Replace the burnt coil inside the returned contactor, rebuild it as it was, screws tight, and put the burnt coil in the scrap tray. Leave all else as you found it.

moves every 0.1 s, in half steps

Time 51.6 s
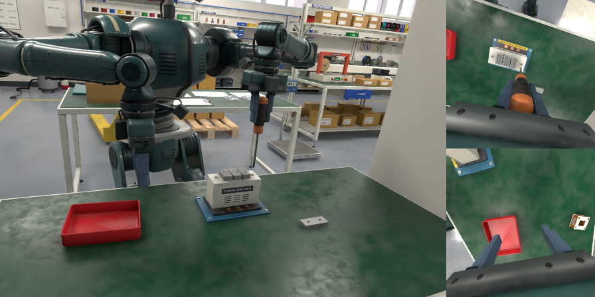C521 R460574394501600499535499406080e385517405 L527552447499600499592501540029e565510511

hold
hold
L499512502500510500500
L498522506500518500500
L500522506500520500500
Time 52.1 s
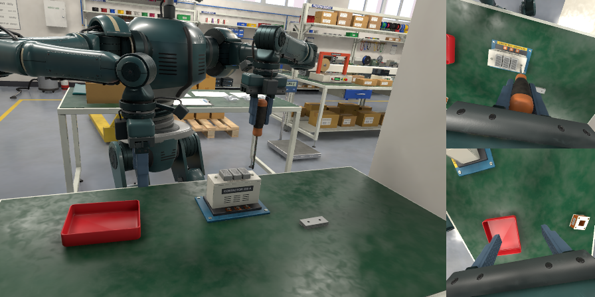C521 R460574394501600499535499406080e385517405 L527555447499600500594501534029e566511512

L501514503500518500500
L499512502
L500510500500504500500
L500510500
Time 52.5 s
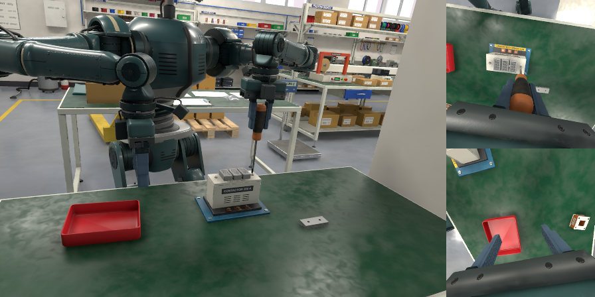C521 R460574394501600499535499406080e385517404 L527557448499600500597501525029e566513512

L500510500500492500500
L500506500500452500500
L500502500500410500500
L500502500500390500500
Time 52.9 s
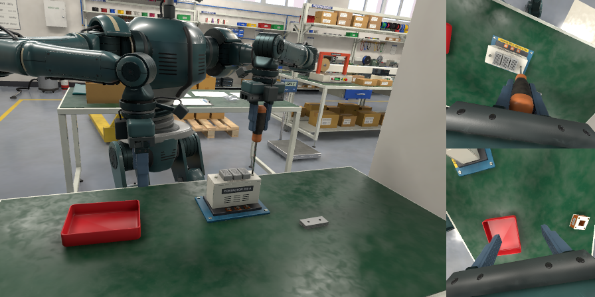C521 R460574394501600499535499406080e385517404 L527558448499600499582501557029e566513512

L500502500500384500500
L500502500500382500500
L500502500500384500500
L500502500500384500500
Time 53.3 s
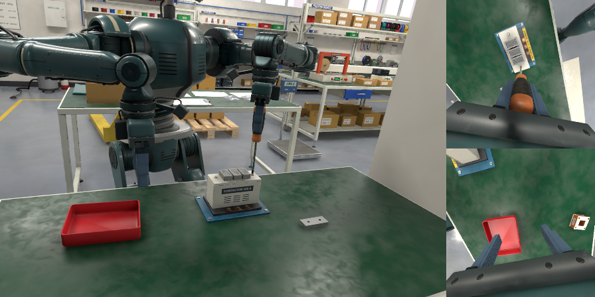C521 R460574394501600499535499406080e385517404 L527558448500600499511501599029e566513512

L500502500500384500500
L498502499500382500500
L498502499500382500500
L500502500499384502500
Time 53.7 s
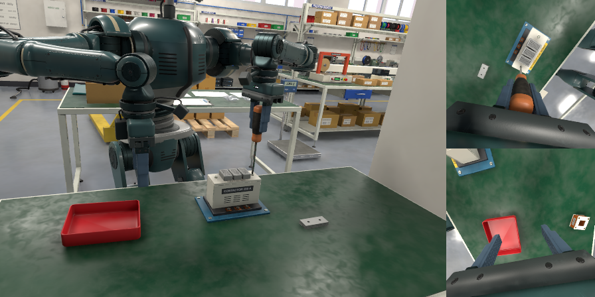C521 R460574394501600499535499406080e385517404 L527558448500600499431501573029e566512512

L500502500499384502500
L498502499499384502500
L498502499500384500500e500490500
L498502499500386500500
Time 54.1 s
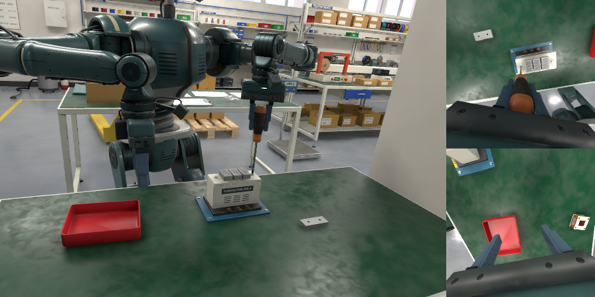C521 R460574394501600499535499406080e385517404 L527558448500600500400500495029e566511512

L498502499500384500500
L500502500499384502500
L500502500499386502500
L500502500500386500500
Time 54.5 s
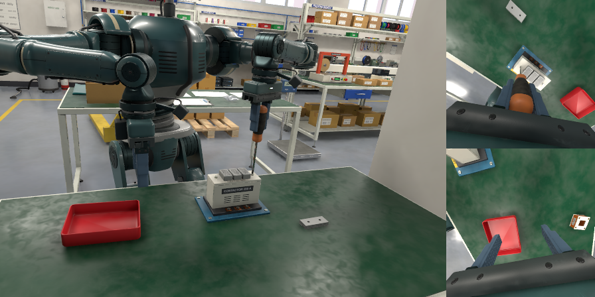C521 R460574394501600499535499406080e385516404 L527558448500600500439500421029e566510512

L498502499500386500500
L501502498500386500500
L501502498500384500500
L500502500500384500500
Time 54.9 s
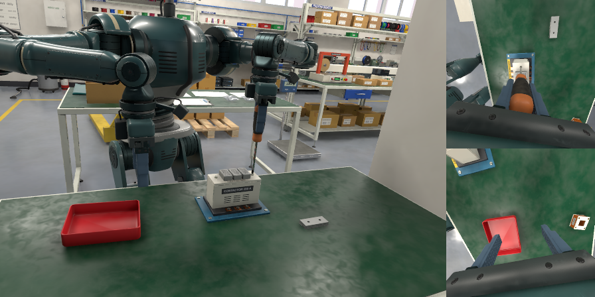C521 R460574394501600499535499406080e385516404 L527558448500600500509500400029e566510512

L500502500498392499500
L500502500500434500500e499490502
L501502498500474500500
hold
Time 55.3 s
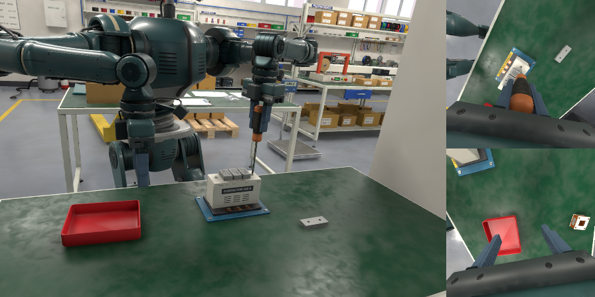C521 R460574394501600499535499406080e385517404 L527558448499600500566500425029e566508512

hold
L500498500500506500500
L500492500500516500500
L500492500500554500500
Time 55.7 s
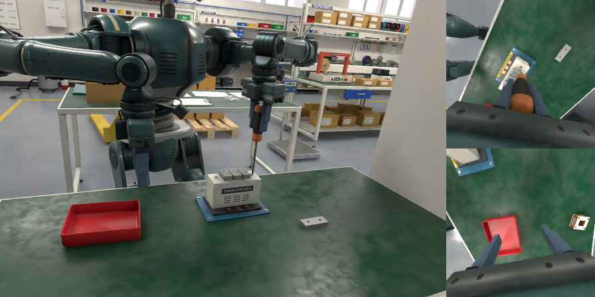C521 R460574394501600499535499406080e385517404 L527558448500600500562500422029e566508512

L500496500500594500500
L500498500500612500500
L500498500498616499500
L500500500498618499500
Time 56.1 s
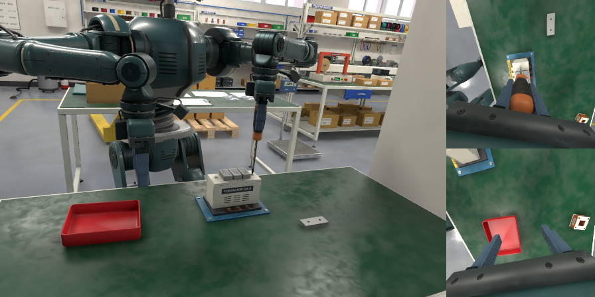C521 R460574394501600499535499406080e385517404 L527557448500600500489500401029e566509512

L502500501500616500500
L500500500500618500500
L500500500500618500500
L500500500500618500500
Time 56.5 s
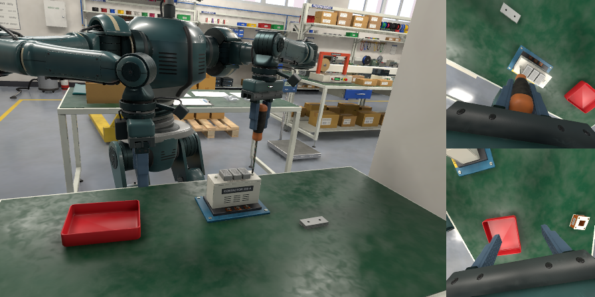C521 R460574394501600499535499406080e385517404 L527557448500600499416500445029e566511512

L500498500500616500500
L500498500500618500500
L498500499500616500500
L498500499500616500500
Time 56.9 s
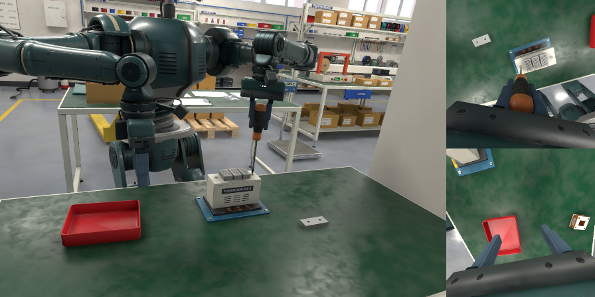C521 R460574394501600499535499406080e385517404 L527557448500600499404500528029e566512512

L500500500500618500500
L502500501500618500500
L502500501500618500500
L500500500500616500500e500496500
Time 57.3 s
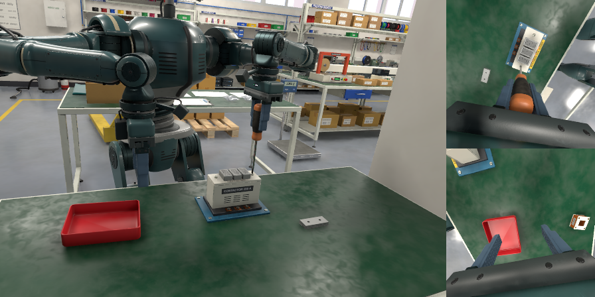C521 R460574394501600499535499406080e385517404 L527557448500600499461501592029e566513512

L500500500500618500500
L500498500500618500500
L500500500500618500500
L500500500500618500500
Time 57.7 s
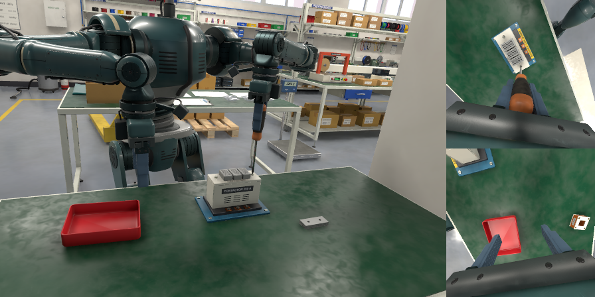C521 R460574394501600499535499406080e385516404 L527557448500600499536501593029e566513512

L498502499500610500500
L498506499500568500500
L500510500500518500500
L500508500500454500500
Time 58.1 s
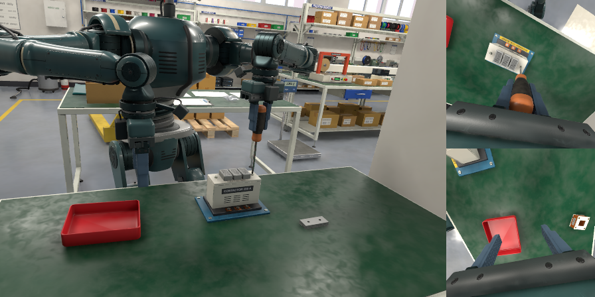C521 R460574394501600499535499406080e385516404 L527558448500600499583501555029e566514512

L500504500500406500500
L500504500500384500500
L500504500500380500500
L500504500500382500500
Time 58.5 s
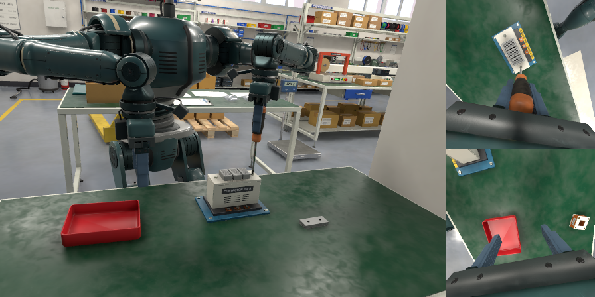C521 R460574394501600499535499406080e385516404 L527558448500600499522501598029e566513512

L500504500499378502500
L500504500499380502500
L499504502499380502500e503494505
L500504500500380500500
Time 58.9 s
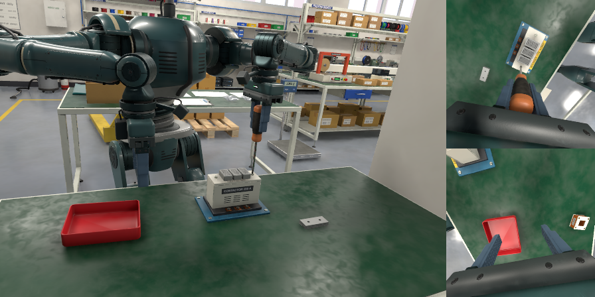C521 R460574394501600499535499406080e385516405 L527558448500600499438501578029e566513512

L500504500500380500500
L500504500500380500500
L500504500500380500500
L500504500500380500500
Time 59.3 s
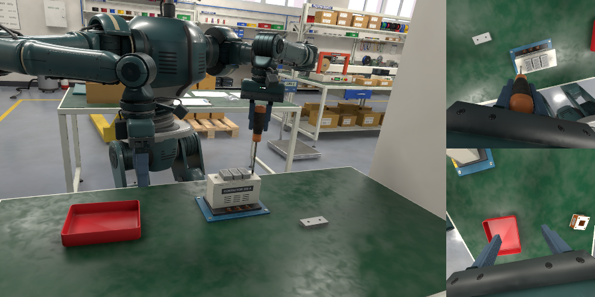C521 R460574394501600499535499406080e385516404 L527558448500600500400500502029e566512512

L500504500500378500500
L500504500498378499500
L500504500498380499500
L500504500500380500500
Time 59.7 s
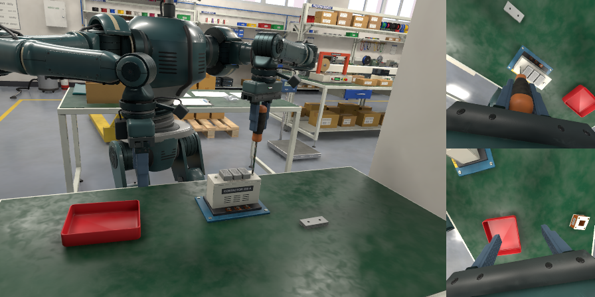C521 R460574394501600499535499406080e385516404 L527558448500600500436500423029e566511512

L501504498500380500500
L500504500500380500500
L500504500500380500500
L502504501500380500500e501494503
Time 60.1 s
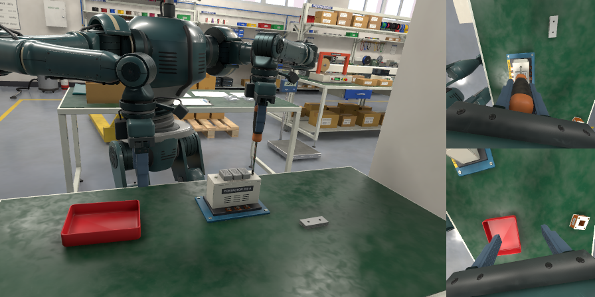C521 R460574394501600499535499406080e385516404 L527558448500600500518500402029e566511512

L502504501500388500500
L500498500500432500500
L500492500500486500500
L500492500500548500500
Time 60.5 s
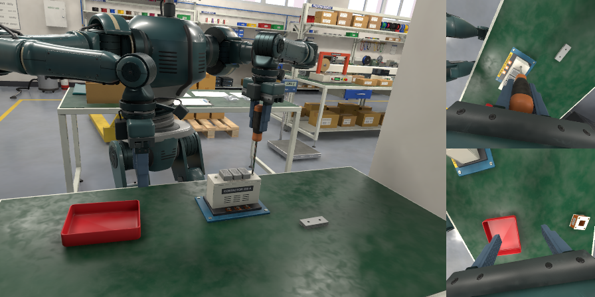C521 R460574394501600499535499406080e385516404 L527558448500600500564500423029e566510512

L500496500500594500500
L500498500500614500500
L501498498500616500500
L500500500500618500500
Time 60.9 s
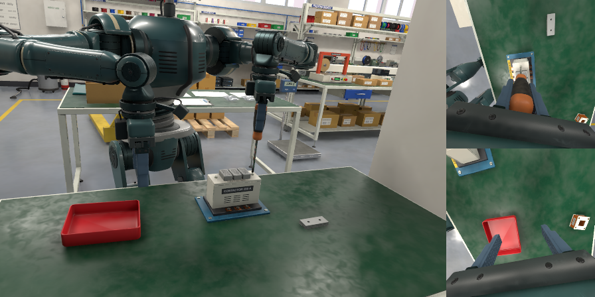C521 R460574394501600499535499406080e385516404 L527557448500600500490500401029e566511512

L500500500498618499500
L500500500498618499500
L500500500500618500500
L500500500500616500500
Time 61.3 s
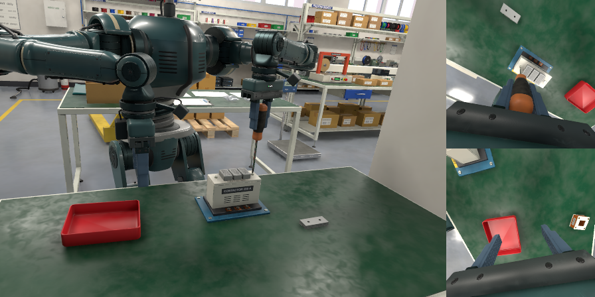C521 R460574394501600499535499406080e385516404 L527557448500600499423500436029e566512512

L500500500500616500500
L500500500500618500500
L500500500500618500500
L500500500500616500500
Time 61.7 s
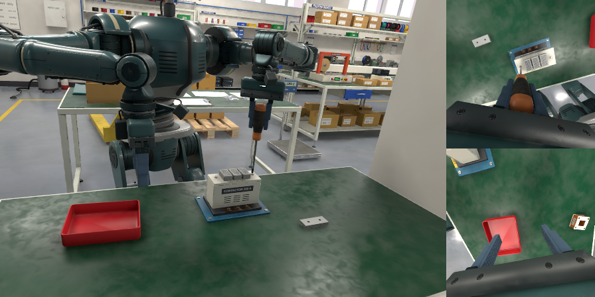C521 R460574394501600499535499406080e385516404 L527557448500600499404500529029e566512512

L500498500500618500500
L500498500500618500500
L500500500500616500500
L500500500500616500500
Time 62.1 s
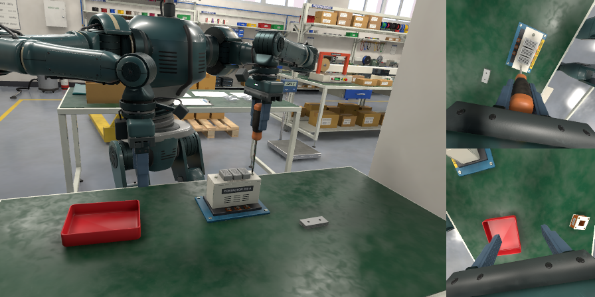C521 R460574394501600499535499406080e385516404 L527557448500600499461501592029e566513512

L500500500500616500500
L500500500500618500500
L500500500500618500500
L500500500500618500500
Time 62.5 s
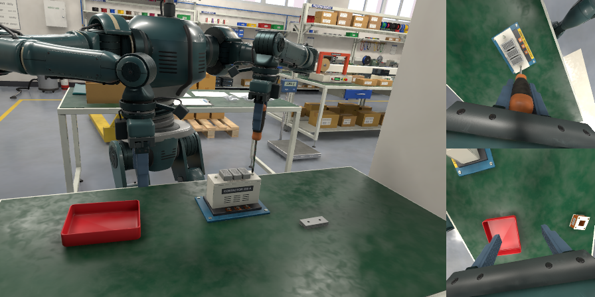C521 R460574394501600499535499406080e385516404 L527557448499600499536501593029e566514512

L500502500500610500500
L500506500500570500500
L500510500500518500500
L500508500500454500500
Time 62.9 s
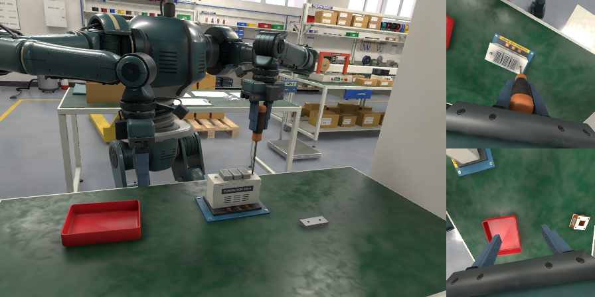C521 R460574394501600499535499406080e385516404 L527558448499600499583501555029e566515512

L500504500500406500500
L500504500500386500500
Re500502500 L500504500500382500500e500494500
L500504500500380500500
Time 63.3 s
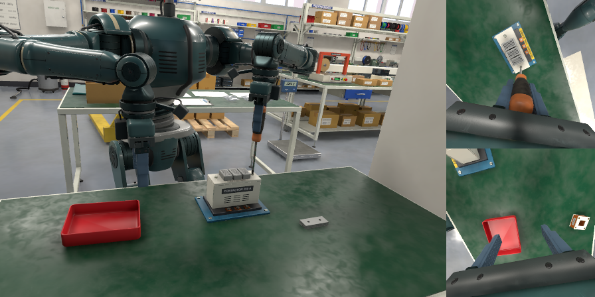C521 R460574394501600499535499406080e385516404 L527558448500600499521501598029e566514512

L500504500500388500500
L500504500500428500500
hold
L500504500500494500500
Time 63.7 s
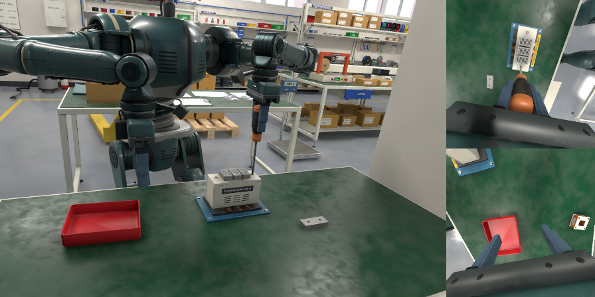C521 R460574394501600499535499406080e385516404 L527558448500600499469501595029e566514512

hold
hold
L500504500500450500500
L500504500500400500500
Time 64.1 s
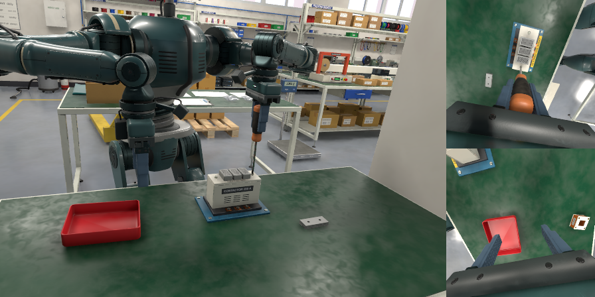C521 R460574394501600499535499406080e385516404 L527558448500600499456501590029e566513512

L500504500499382502500
L500504500499380502500
L500504500500378500500
L500504500500380500500
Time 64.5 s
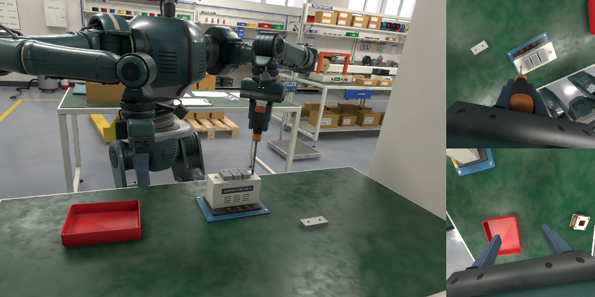C521 R460574394501600499535499406080e385516404 L527558448500600500403500523029e566513512

L500504500500380500500
L500504500500380500500e503494505
L500504500500378500500
L500504500500380500500
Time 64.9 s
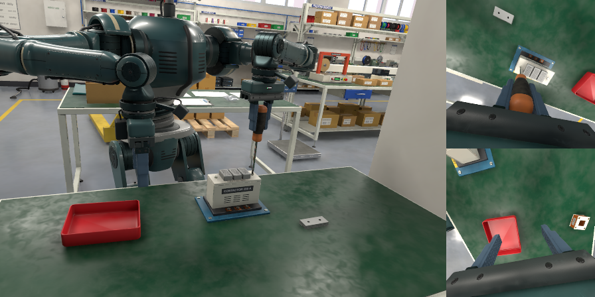C521 R460574394501600499535499406080e385516404 L527558448500600500421500439029e566512512

L500504500500380500500
L500504500500380500500
L500504500500382500500
L500504500500380500500
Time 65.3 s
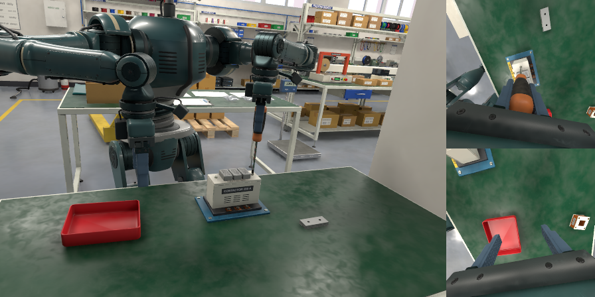C521 R460574394501600499535499406080e385516404 L527558448500600500496500400029e566512512

L500504500500380500500
L500504500500386500500
L500498500500432500500
L502492501500488500500
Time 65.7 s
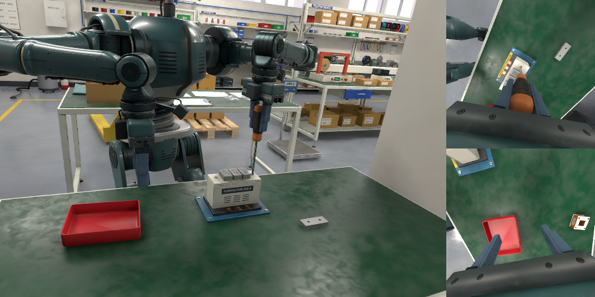C521 R460574394501600499535499406080e385516404 L527558448500600500562500421029e566512512

L502492501500548500500
L500496500500594500500
L498498499500614500500
L500500500500618500500
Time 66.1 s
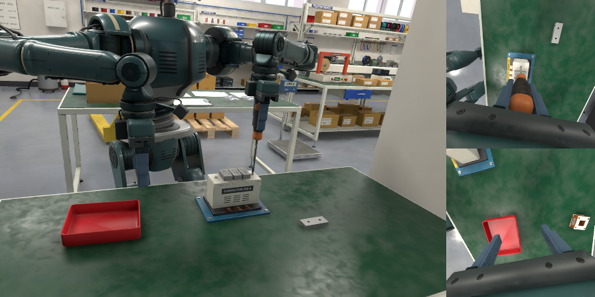C521 R460574394501600499535499406080e385516404 L527557448500600500512500401029e566512512

L500500500500618500500
L500500500500618500500
L500500500500618500500
L500500500500616500500
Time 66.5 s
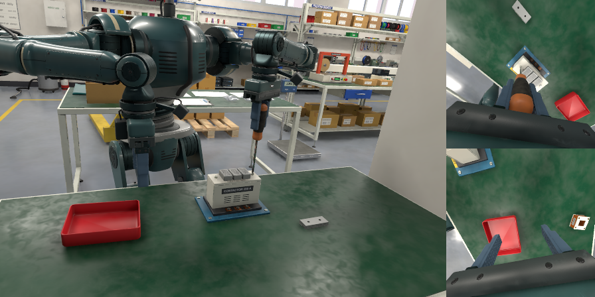C521 R460574394501600499535499406080e385516404 L527557448500600500431500428029e566512512

L500498500500616500500
L500498500500618500500
L500500500500618500500
L500500500500616500500
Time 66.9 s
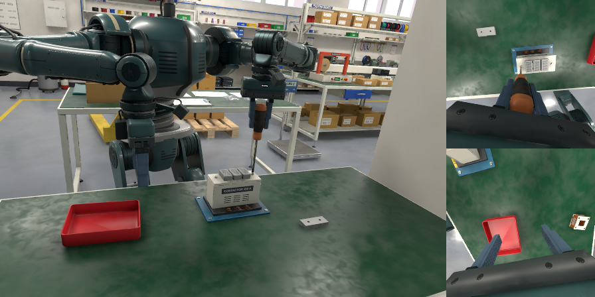C521 R460574394501600499535499406080e385516404 L527557448500600500400500496029e566513512

L500500500499618502500
L500500500500616500500
L500500500500618500500
L500500500500616500500
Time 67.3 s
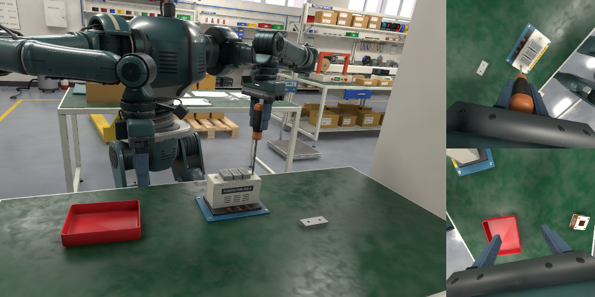C521 R460574394501600499535499406080e385516404 L527557448500600499442501582029e566514512

L500500500500616500500
L500500500500616500500
L500500500500618500500
L500500500500618500500
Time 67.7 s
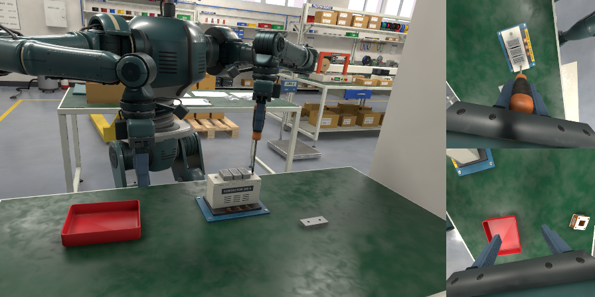C521 R460574394501600499535499406080e385516404 L527557448499600499526501597029e566514512

L500500500500616500500
L500500500500610500500
L500506500501568498500
L500510500501516498500
